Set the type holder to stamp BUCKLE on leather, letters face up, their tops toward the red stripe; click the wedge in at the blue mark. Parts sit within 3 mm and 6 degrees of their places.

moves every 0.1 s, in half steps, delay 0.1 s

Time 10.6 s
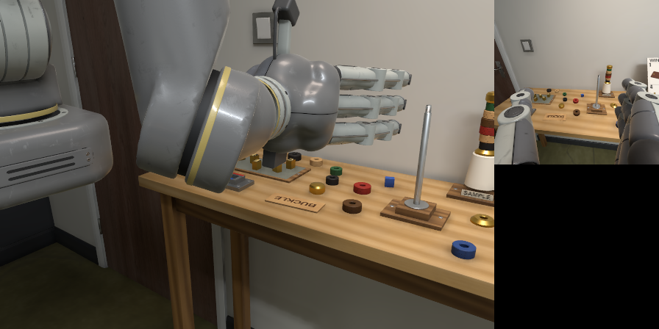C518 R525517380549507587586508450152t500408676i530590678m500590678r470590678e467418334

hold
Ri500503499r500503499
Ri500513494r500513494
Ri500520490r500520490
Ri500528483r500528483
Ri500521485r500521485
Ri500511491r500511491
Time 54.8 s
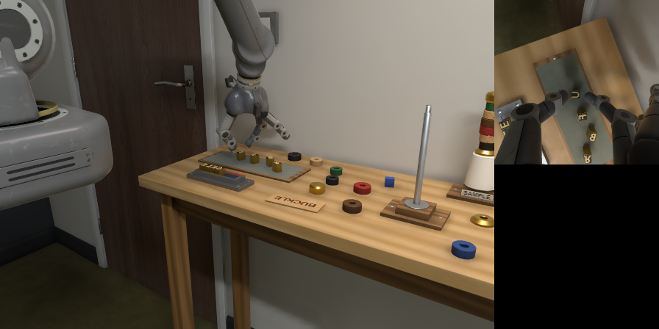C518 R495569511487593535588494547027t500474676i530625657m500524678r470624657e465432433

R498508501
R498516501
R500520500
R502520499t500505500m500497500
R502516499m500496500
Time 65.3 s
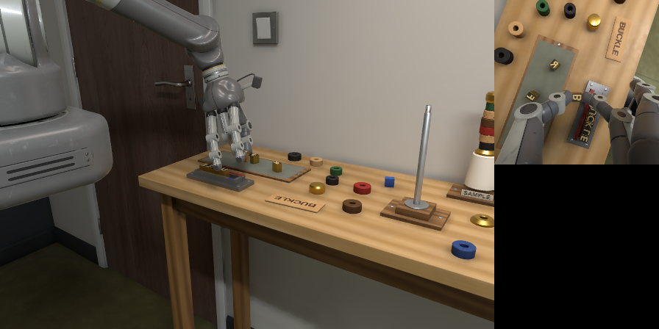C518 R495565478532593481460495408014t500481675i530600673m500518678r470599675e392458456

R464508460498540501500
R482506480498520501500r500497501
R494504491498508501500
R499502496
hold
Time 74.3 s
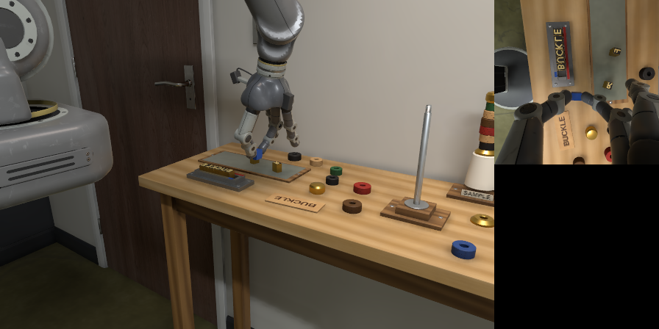C518 R502561466484596523568493573015t500479676i530595676m500518678r470602674e463417414

R462526504499492502500
R482524501
R494516500
hold
R500500500
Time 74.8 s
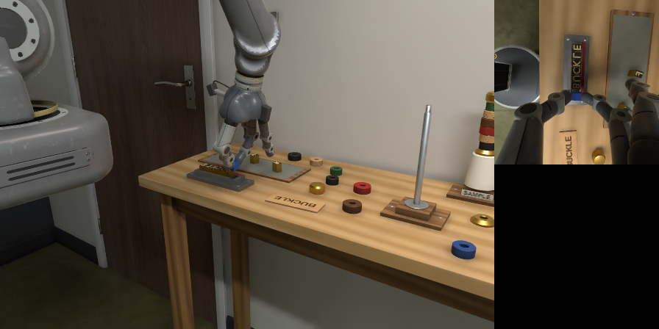C518 R492567467481596521562495579015t500479676i530595676m500518677r470602674e462419418

R500500500
hold
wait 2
R500506500
R500512500
R500516500
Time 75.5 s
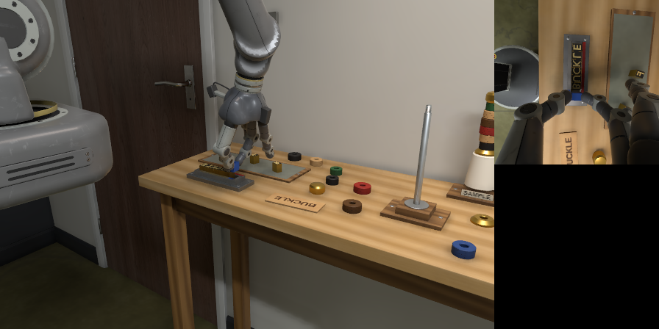C518 R492568467481596521562495578015t500479676i530595676m500518677r470602674e462419418

R500518500
R500518500
R500514500
R501508498t500507497m500490497
R501506498
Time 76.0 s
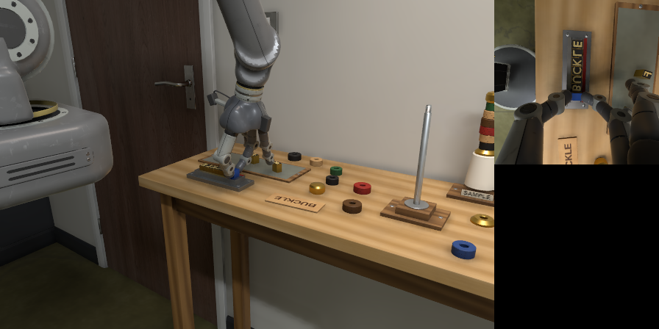C518 R492572467481596521562495579015t500479676i530595676m500518678r470602674e465421420

R500504500
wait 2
Rt500503499m500495499r500503498
Rt500500501m500499500r500501500
Rt500499500m500502500
Rt500498500m500503500
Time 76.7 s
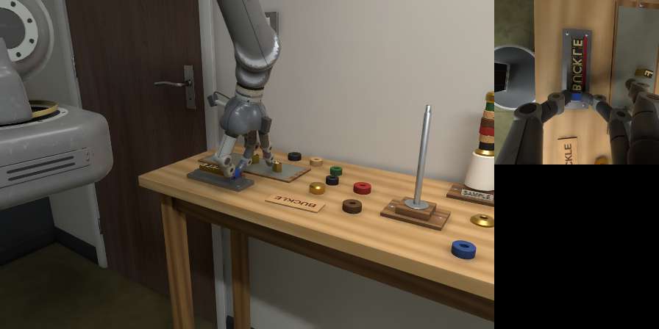C518 R492573467481596521562495578016t500479676i530595676m500518678r470601675e465422420

Rt500497499m500505500
Ri500502499
Ri500505497m500505501r500504498
hold
R500494500m500501500
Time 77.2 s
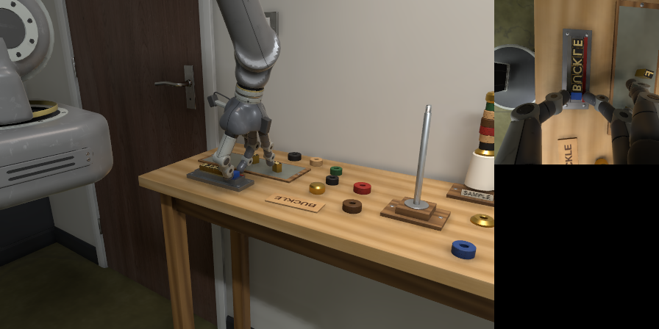C518 R492573467481596521562495578024t500475675i530597675m500523678r470603673e466422420

R500484500499500498500
R498480501497500495500t500504501i500525483m500495500r500520484
R498482501491500488500
R497486503487500483500
R495492503484500479500t500505500m500495500
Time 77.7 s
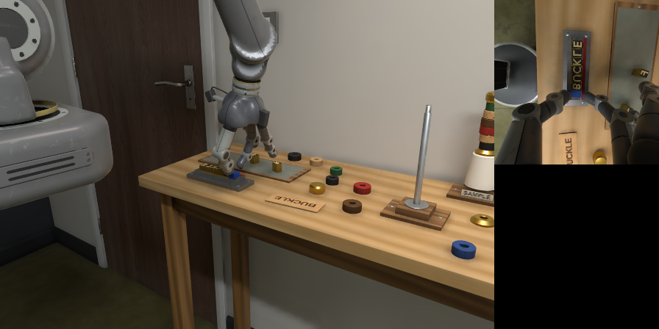C518 R492569467486597518562494579020t500477676i530618662m500521678r470615666e460419420

R497498503484500479500t500506500m500495500
R497502503484498479500t500506500m500495500
R498506501488498485500t500506500m500495500
R498510501t500506500m500495500
R500514500t500506500m500495500
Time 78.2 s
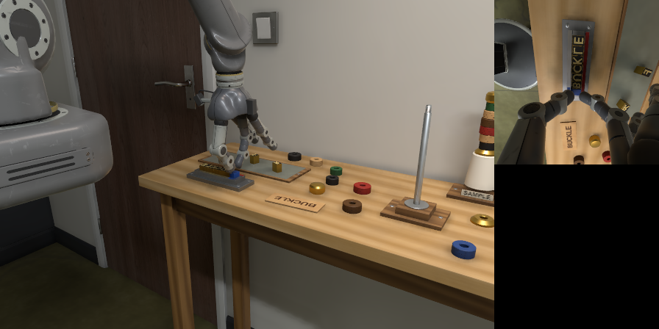C518 R491569468503600505560494580006t500484676i530624657m500514678r470619662e445419428

R502514499t500505500m500495500
R500512500t500502499m500497499
R500516500t500506497i500496504m500490495r500503497
R501518502t500510495i500493506m500484492r500499501
Rt500511495i500493506m500482491r500496503
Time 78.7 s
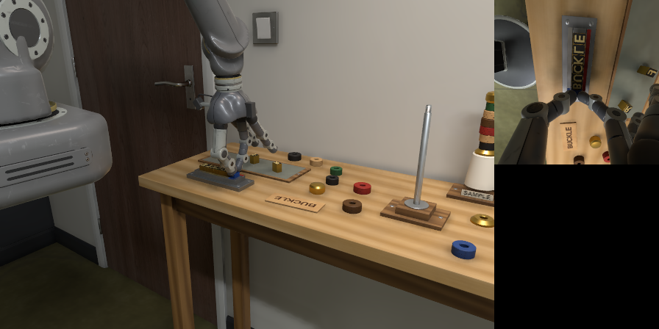C518 R491571467503600505560494580000t500488676i530624657m500512678r470618663e446420430

Ri500492506m500482492r500495504
Ri500492506r500494504
Ri500492506r500494504
R500508500t500507497i500492505m500486494r500495503
R500500500t500505499i500492505m500489496r500494504
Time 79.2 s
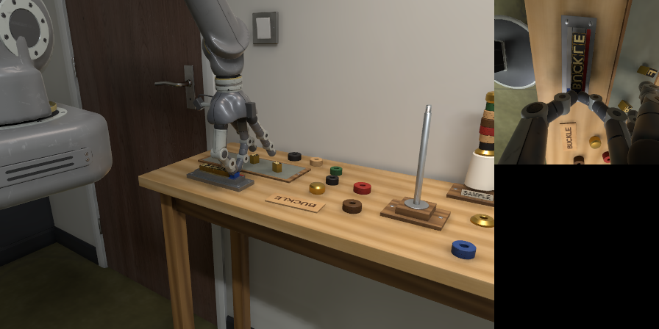C518 R491571467503600505560494580000t500490674i530612667m500511678r470610669e446420430

R500492500t500503499i500496502m500491496r500497502
R500490500t500495500i500507496m500500498r500506496
Rt500487501i500516489m500510500r500512492
Rt500485501i500515489m500515501r500512491
R500504500t500488501i500508493r500510492
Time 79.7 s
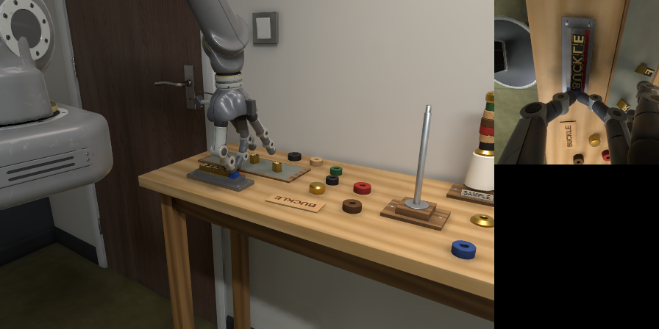C518 R491569468503600505560494580003t500486675i530614666m500512677r470612667e445419429

R499508498i500505495r500509492
R499510498i500505496
R500512500i500503497
R501512502t500506500i500505495m500495500
R500508500t500506500m500495500
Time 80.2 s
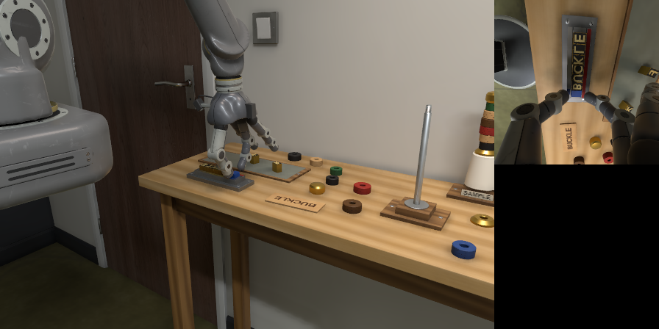C518 R491572467503600504560494580027t500474676i530620661m500524678r470624657e446420430

hold
Rt500501500m500495500
Rm500495500
Rt500502500m500499500
Rt500504499i500504497m500498499r500497503
R500500500i500502498r500495505
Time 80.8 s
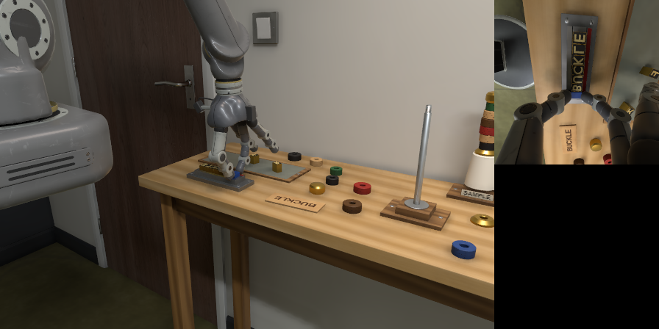C518 R491573467503600505560494580017t500478676i530619662m500518679r470625657e446421430

R500498500t500504499i500501499m500497499r500494506
R500494500
R500494500i500496503r500499501
R501496502m500497499
R501498502t500503499i500496503
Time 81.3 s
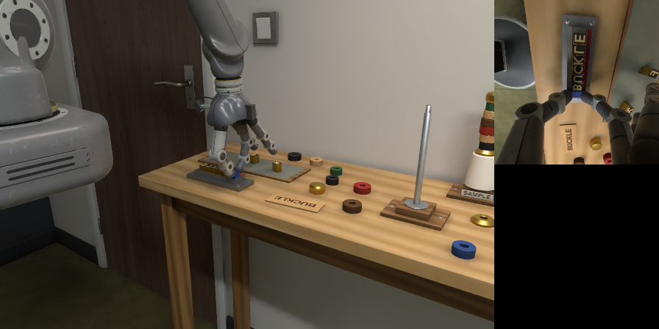C518 R491572467503600505560494580014t500481676i530620661m500518678r470619662e446420430

Rm500498499
hold
Ri500499501
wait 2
R500498500t500499500i500500499m500502501
R500494500t500488501i500504497m500513502r500502498
R498486501503500497500t500476500i500508494m500525501r500504496
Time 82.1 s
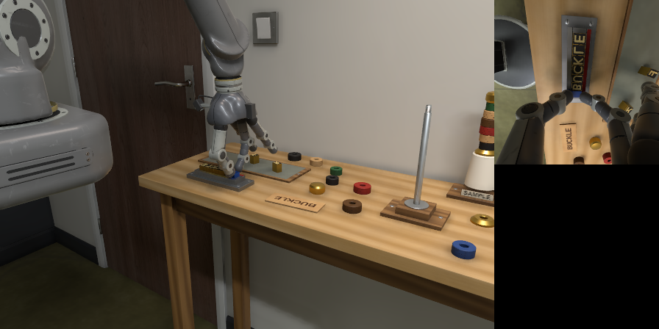C518 R491571468503600505560494580011t500481676i530615664m500516677r470620661e446420430

R494480502507500494500t500473500i500508493m500527500r500505496
R488468503510500491500
R487458506514500490500i500503497
R487454506516500490500
R486454508516500490500
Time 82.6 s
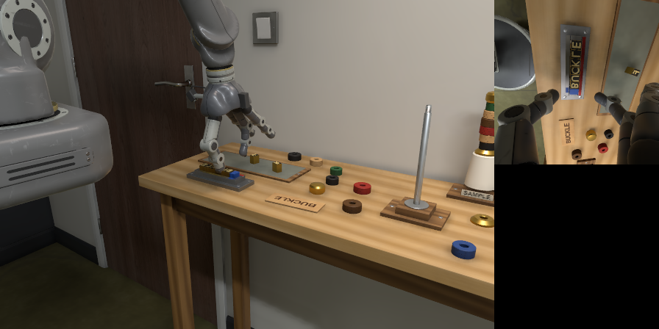C518 R489564469509599512559484579067t500454676i530620661m500545678r470624658e441414422

R486454508516500490500
R487456506514500490500
R489462505512500491500
R491470505511500493500
R493482504507500496500
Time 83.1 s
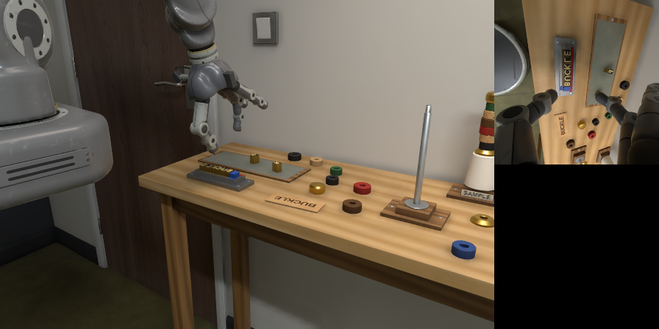C518 R486552471519594527557467575070t500453676i530622659m500546678r470625657e435406409

R499492502
R500498500
hold
hold
hold
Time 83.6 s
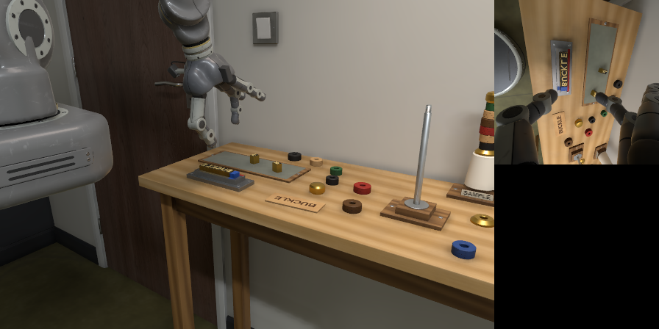C518 R485549471521593530556464574070t500453676i530622659m500546678r470625657e433405406

hold
hold
hold
hold
hold
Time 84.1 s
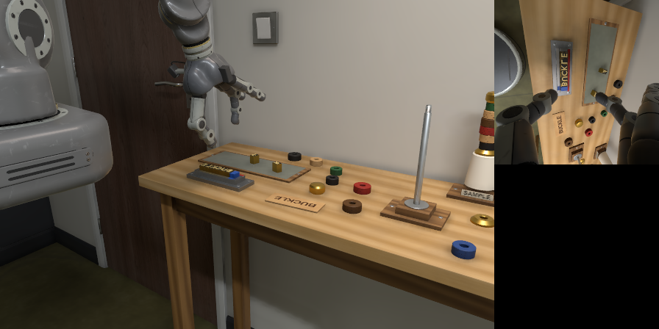C518 R485549471521593529556464574070t500453676i530622659m500546678r470625657e433405406

hold
hold
hold
hold
hold
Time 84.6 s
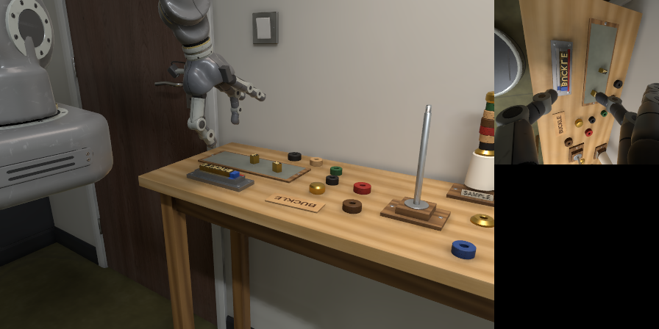C518 R485549471521593529556464574070t500453676i530622659m500546678r470625657e433405406

done
